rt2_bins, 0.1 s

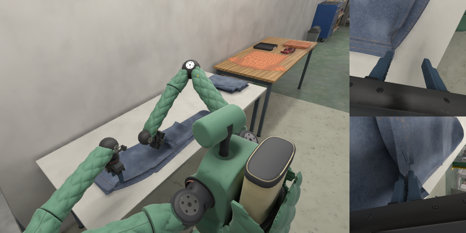R 544 -120 52, 0 -77 -64, 0 -64 77, 5. L 485 293 118, 0 1 -100, -100 0 0, 57. Base. Camera -236 599 955, 57 -60 -56, -74 -67 -5

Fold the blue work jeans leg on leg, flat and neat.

0 128 129 128 129 127 128 221 128 128 128 128 128 128 122 128 128 128
